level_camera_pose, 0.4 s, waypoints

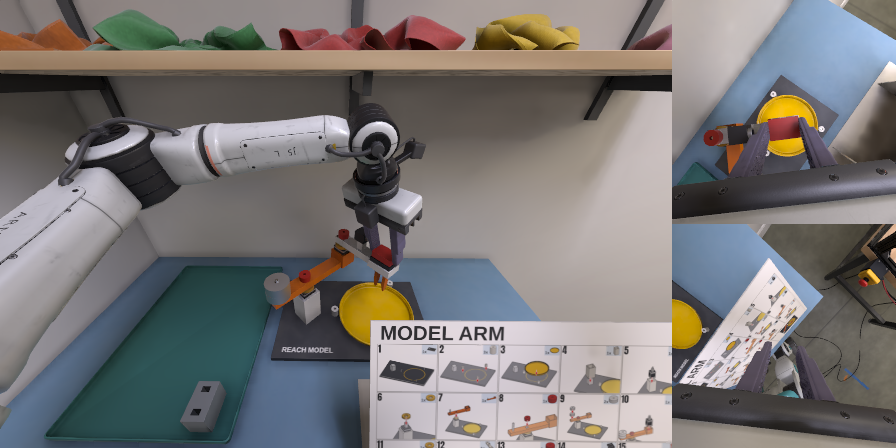R 368 207 65, 0 100 -1, 52 -1 -86, 40. L 105 301 368, 23 94 24, 69 1 -73, 47. Base. Camera 530, 0 54 84, 100 0 0
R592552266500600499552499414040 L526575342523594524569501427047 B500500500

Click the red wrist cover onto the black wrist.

L528581343519595524569505428037
